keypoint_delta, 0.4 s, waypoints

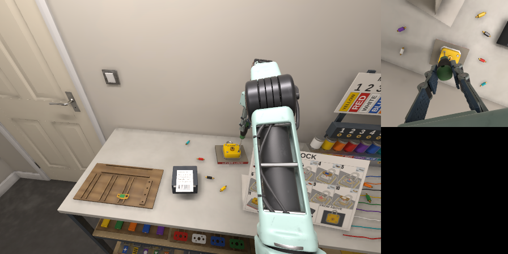R 266 524 650, -1 100 1, -84 0 -54, 31. Base. Camera 773, 0 63 77, 100 0 0

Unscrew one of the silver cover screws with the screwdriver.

R499501500462500491541500505
